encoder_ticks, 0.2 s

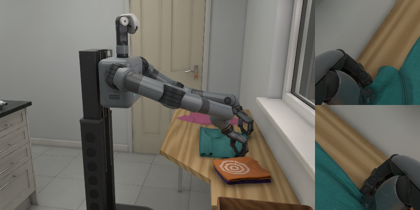R joints 71 39 -84 68 -130 46 -116, 671 -74 18, 2 0 -100, 100 0 2, 0, tips 18 46 119, 25 60 124, 6 58 124, -13 54 121. L joints 46 30 -33 56 56 -51 -13, 742 217 25, 1 -1 -100, -87 49 -2, 0, tips 18 -47 120, 25 -61 125, 6 -58 124, -13 -54 121. Torso joints 667. Base. Camera 475 -1390 614, -16 95 -26, 99 17 0
2857,2488,1088,2825,574,2576,725,0,18,46,119,25,60,124,6,58,124,-13,54,121,2574,2386,1671,2691,2684,1471,1897,0,18,-47,120,25,-61,125,6,-58,124,-13,-54,121,667,0,0,2048

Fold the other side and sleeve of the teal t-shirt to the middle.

2860,2498,1088,2845,562,2581,740,0,22,72,105,23,37,114,6,48,119,-13,54,121,2544,2406,1679,2762,2648,1458,1958,0,22,-73,104,23,-37,114,6,-47,119,-13,-54,121,668,0,0,2048
